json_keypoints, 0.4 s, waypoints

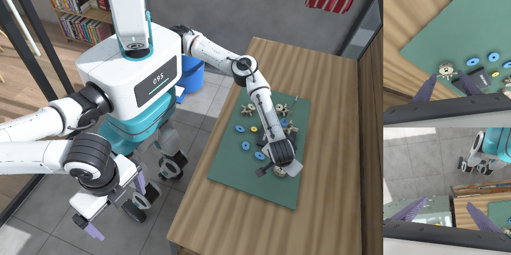R 347 -371 280, 0 0 -100, 0 100 0, 128. L 615 141 61, 10 46 -88, -97 22 1, 70. Base. Camera 600 -444 889, -35 50 -79, 80 60 2
{"right": {"points": [346.9, -371.1, 400.2, 346.9, -445.2, 280.2, 346.9, -297.2, 280.2]}, "left": {"points": [603.4, 86.1, 166.9, 571.5, 151.5, 61.5, 659.3, 131.4, 60.9]}, "base": [0.0, 0.0, 0.000]}

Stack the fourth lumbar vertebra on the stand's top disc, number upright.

{"right": {"points": [347.0, -371.3, 400.0, 346.9, -445.3, 280.0, 346.9, -297.3, 280.1]}, "left": {"points": [604.7, 86.8, 133.5, 572.8, 151.6, 27.6, 660.8, 132.3, 27.6]}}
